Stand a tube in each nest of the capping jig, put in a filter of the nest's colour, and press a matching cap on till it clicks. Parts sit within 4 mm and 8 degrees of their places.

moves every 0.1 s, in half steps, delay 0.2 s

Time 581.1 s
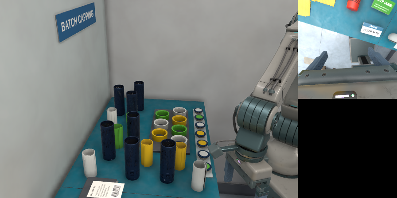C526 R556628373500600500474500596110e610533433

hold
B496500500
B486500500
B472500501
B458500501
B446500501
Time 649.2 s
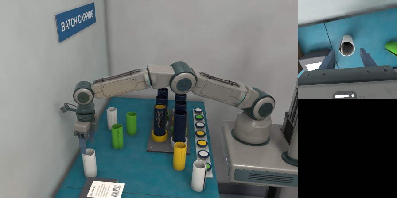C526 R439656465495600501521500598067e528587478

hold
R500514498
R502526498
R502536498
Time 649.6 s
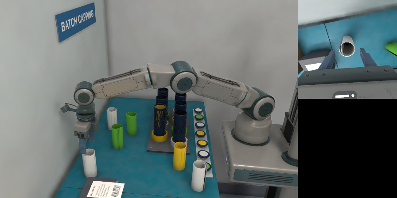C526 R439656465495600501521500598067e529586478

R502532500
R500522500
hold
R500502500
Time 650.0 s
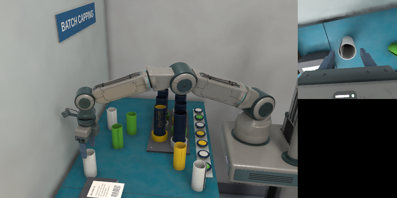C526 R439662465495600501521500598067e528588477

hold
R500500500500500500460
hold
hold
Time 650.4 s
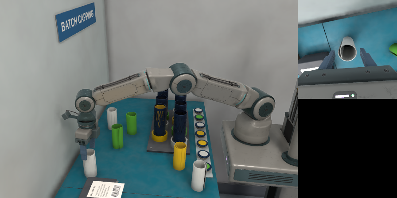C526 R439663465495600501521500598067e528588477

hold
hold
hold
hold
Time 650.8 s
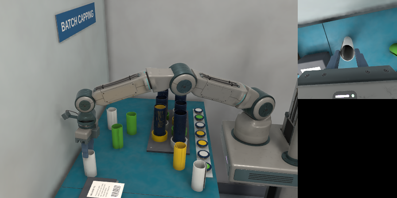C526 R439663465494600501521500598038e528588477

hold
hold
R500488502500500498500
R504472503500500498495
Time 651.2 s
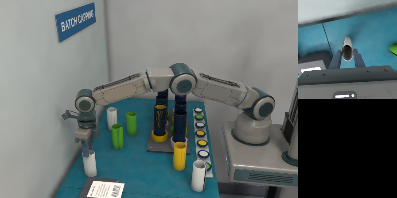C526 R439663465494600501521500598031e528588477

R514450518
R528434533500500498500
R545426553498500496500e538420518
R555430568
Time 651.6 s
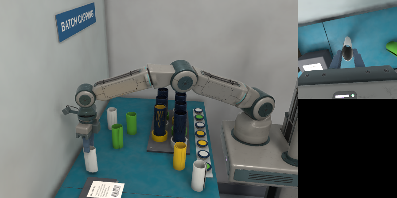C526 R441657467495600501521500598030e529585478

R561434575500500496500
R564438579500500496500
R564444579499500494500
R566446581
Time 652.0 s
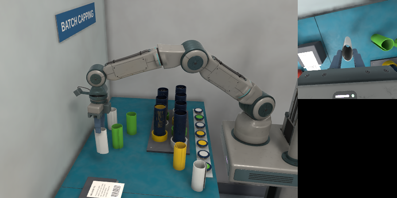C526 R450644478497600500521501598029e538568482

R566446581500500496500
R566448581500500496500
R566450581499500494500
R566452581
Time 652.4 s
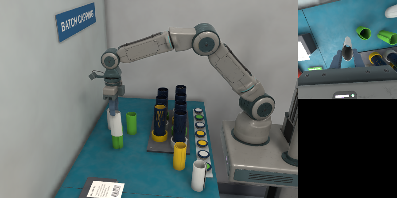C526 R464632496500600499521501598029e549555490

R566450583500500496500
R566450583500500496500
R566450583499500494500
R566452583
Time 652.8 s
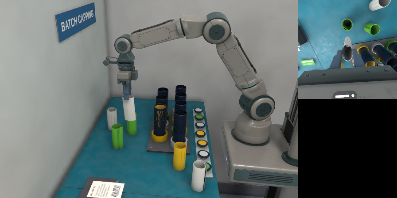C526 R478622512502600499521501598029e560545496

R566454583500500496500
R568456582500500496500
R569460584500500496500
R569466584500500496500
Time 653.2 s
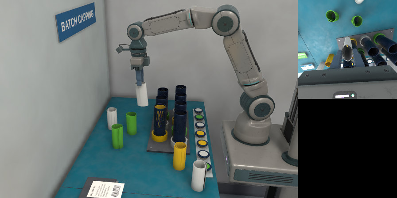C526 R491613529505600498521501598029e570540502

R568476582500500496500
R562488577500500496500
R552506562500500496500
R538522548500500496500
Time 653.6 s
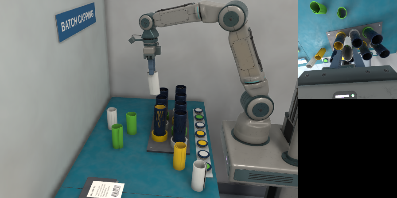C526 R505607546507600498521501598029e578536507

R521528526
R510526513
R502516502502500498500
hold
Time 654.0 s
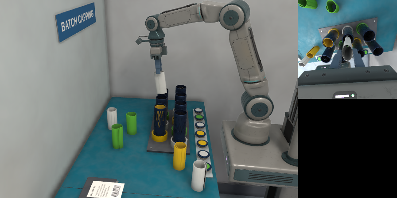C526 R511610554509600497521501598029e580536509

hold
hold
R498508500
R498518500
R498522498
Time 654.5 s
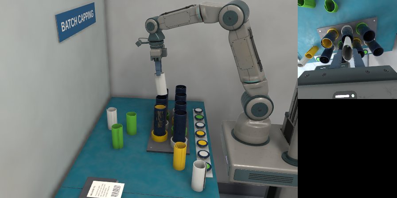C526 R512612554510599498521500598029e579536509

R498518500
R496514500
R494514501
R498514500500500504500
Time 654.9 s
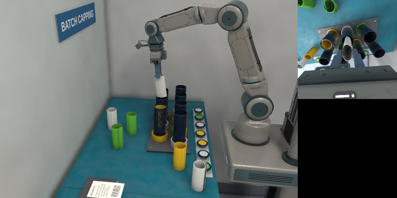C526 R511615554510599498521500598029e578536509

R504516500501500508500
R516522496502500516500
R524532495505500522500
R522554495504500520500
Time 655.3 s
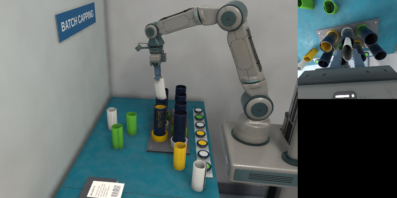C526 R511618554508600498521500598029e578536509

R514570496504500514500
R504582498501500506500
R502582500
R500564502
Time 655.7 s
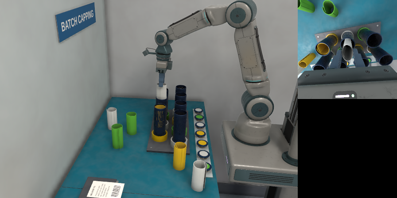C526 R515628553496600501521500598030e585534508

R500540502500500500538
R500516500
hold
hold
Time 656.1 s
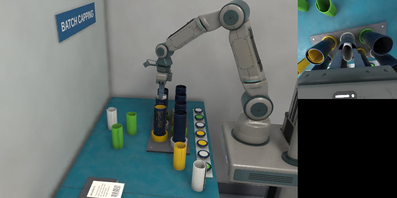C526 R515641553495600501521500598029e580536510

hold
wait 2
R498488498
R496476497
R482470486
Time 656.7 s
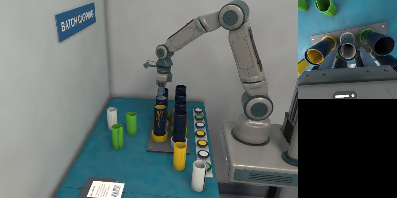C526 R515642553495600501521500598067e579536510

R467472474500500498500
R443486459e470510482
R425500447500500498500
R416514438500500498500
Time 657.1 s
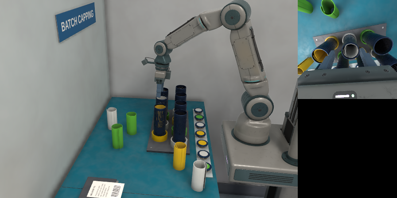C526 R513637551495600501521500598067e580535509

R414522436500500498500
R414528438500500498500
R414532438
R414534438500500498500
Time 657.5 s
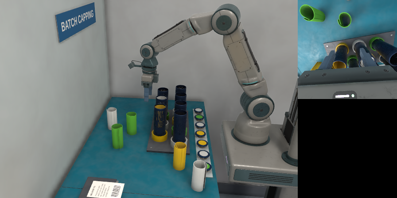C526 R496638539497600500521500598067e569540505

R416536438
R418538439
R422540441498500500500
R433540450500500498500
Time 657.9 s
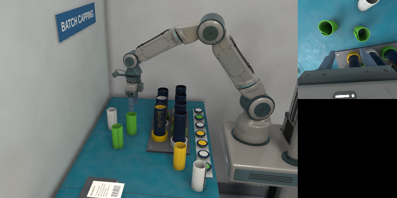C526 R479645527499600500521500598067e555548501

R445540460500500498500
R465532474
R482522488
R496510497
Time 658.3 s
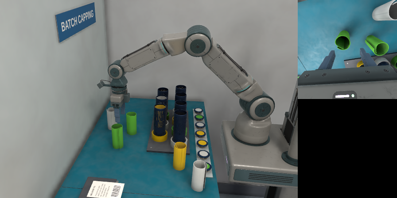C526 R466652517500600500521500598067e544559498

R498504500
hold
hold
hold
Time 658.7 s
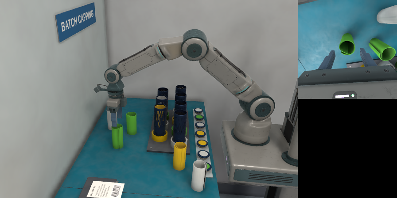C526 R463656514500600500521500598067e542561497

R498512500
R496526500
R496536500
R500534500
R502522500
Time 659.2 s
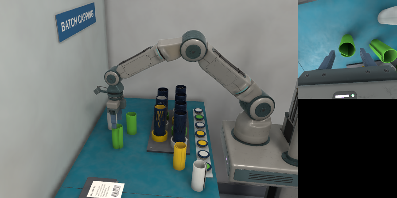C526 R462660515500600500521500598067e541562497

hold
hold
R500500500500500500460
hold
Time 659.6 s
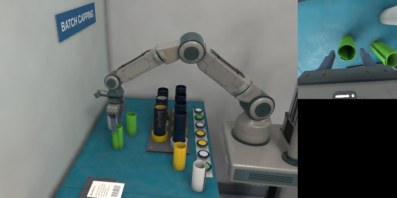C526 R462663515500600500521500598067e539564497

hold
hold
hold
hold
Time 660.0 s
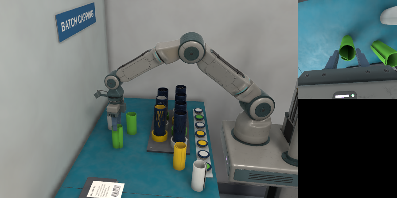C526 R462663514500600500521500598046e539564497

hold
hold
hold
hold
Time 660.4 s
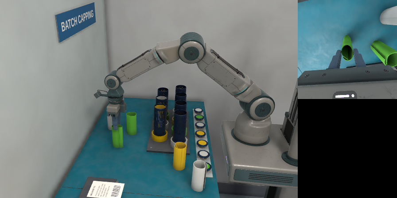C526 R462663515500600500521500598033e539564497

R500488500
R500470500500500498495
R502438500
R504414502498500496500
R510396503498500496500
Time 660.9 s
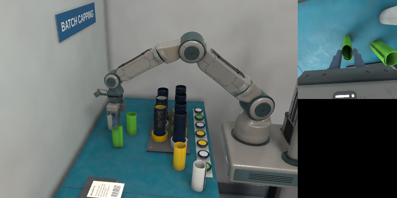C526 R462661514500600500521500598030e540564497

R517392508499500494500
R527390509
R540394513500500496500
R554402518498500496500
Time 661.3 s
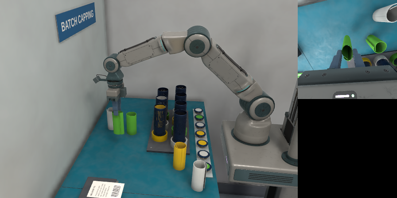C526 R464642515503600499521501598030e545557498

R567410522497500494500
R578422527499500494500
R588434530499500494500
R597448533499500494500
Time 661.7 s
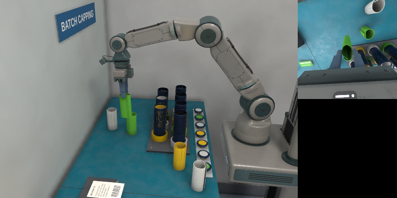C526 R474622518505600498521501598030e556548500

R601458534
R603470536500500496500
R607476537499500494500
R607482537
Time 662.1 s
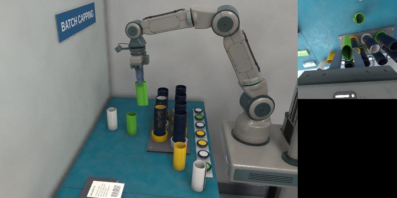C526 R490611524508600498521501598030e572539502

R607486537499500494500
R607492535499500494500
R603500534499500494500
R586512528
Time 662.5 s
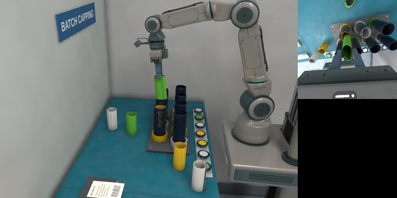C526 R511607531510599497521500598030e589532503

R567522522500500496500
R540526513500500496500
R519524508500500496500
R504516503
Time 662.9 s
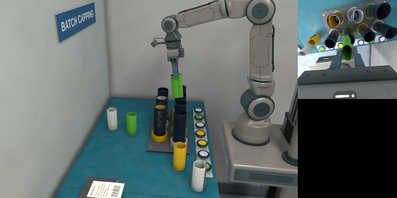C526 R532608538513599497521500598030e602530504

hold
R500500500
hold
hold
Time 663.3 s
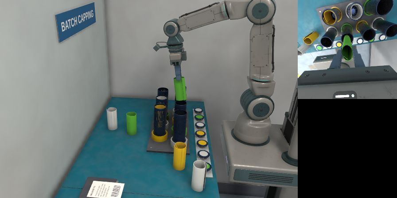C526 R534612539515599497521500598030e602530504

R500508500
R500518500
R500520500
R498518500
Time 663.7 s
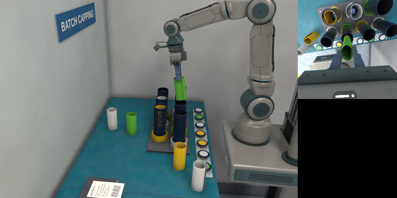C526 R534612539515599497521500598030e602530504

R496514500
R494514501
R496514500500500504500
R504516500501500508500
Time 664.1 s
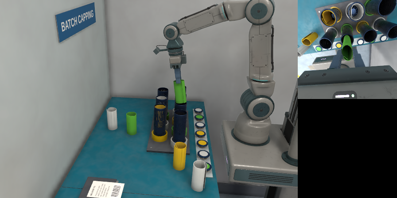C526 R534616539515599496521500598030e601530504

R516522496504500516500
R524532495505500522500
R522552495504500520500
R514572498502500514500
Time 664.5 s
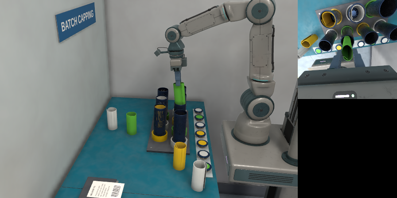C526 R534619539510599497521500598030e603530504

R504584500
R502582500
R500562500
R500540500502500500537
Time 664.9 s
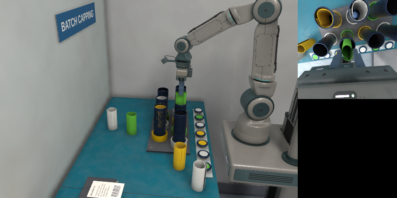C526 R538630538500600499521501598031e606529504

R500518500
hold
hold
hold
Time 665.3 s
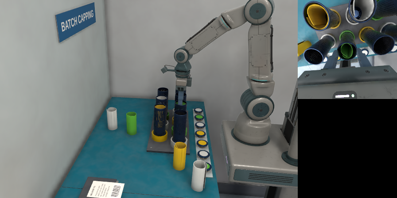C526 R538642538500600500521500598065e600530505

hold
hold
hold
R500486498
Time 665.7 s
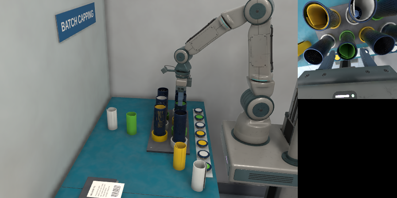C526 R538642538500600500521500598067e600530505

R501474492
R503468471
R506472447
R508480418
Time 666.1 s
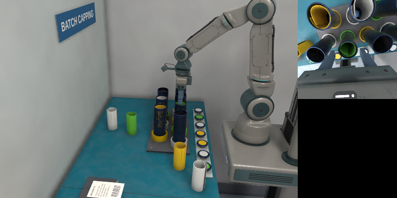C526 R538639538500600500521500598067e602530505

R510490400
R511500390
R511508388
R511512388
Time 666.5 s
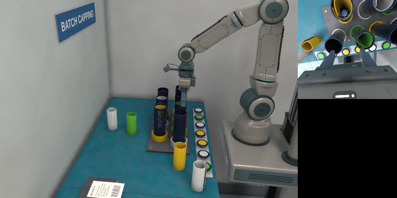C526 R539635520500600500521500598067e611529503

R511514388
R511516388
R511518388
R511522388
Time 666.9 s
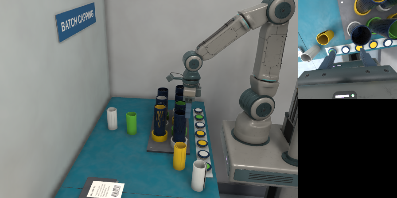C526 R541637501500600500521500598067e615529502

R511524390
R511526390
R509528390
R509534392
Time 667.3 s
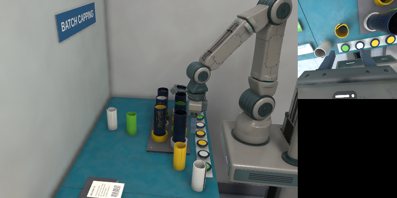C526 R544642475500600500521500598067e611529499

R508538398
R508542414
R506544435e451512460
R503538461e466510466
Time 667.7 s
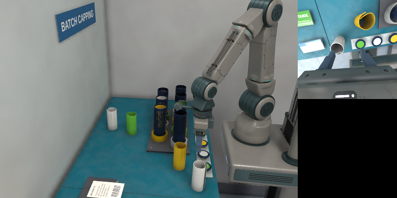C526 R546649454500600500521500598067e600530493

R502528480
R499516494
hold
hold
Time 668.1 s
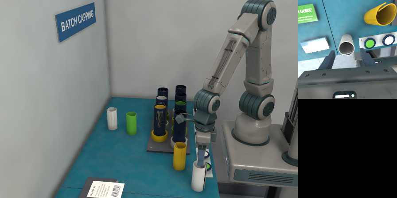C526 R547656447500600500521500598067e593532486

hold
R502512500
R502526498
R502534496
R500532498
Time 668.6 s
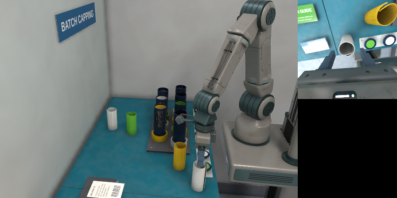C526 R547657447500600499521501598067e591533486

R500522500
hold
hold
hold
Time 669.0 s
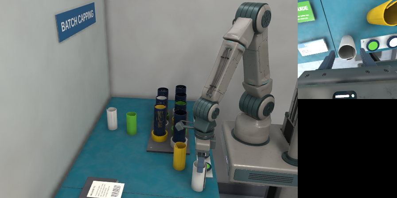C526 R547663446500600500521500598067e587534483

R500500500500500500460
hold
hold
hold
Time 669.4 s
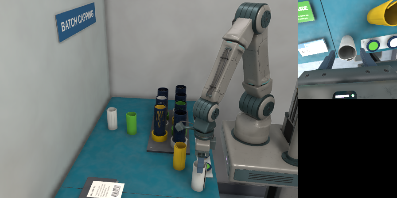C526 R547663446500600500521500598053e587534483

hold
hold
hold
hold
